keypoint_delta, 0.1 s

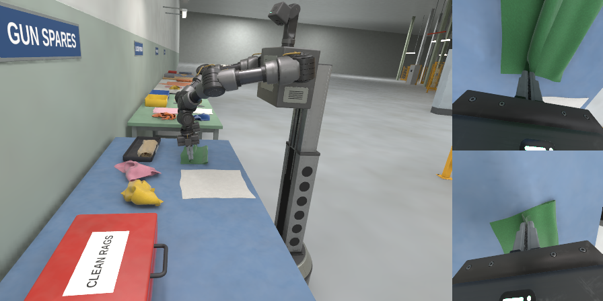R -156 516 1651, 30 95 3, 95 -30 7, 3. L -150 514 1391, 17 99 2, 98 -17 10, 2. Base. Camera 1351, 2 32 95, 100 -7 0

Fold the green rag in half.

R498502501495502499504499500 L498501499504500501495501500 B500500500
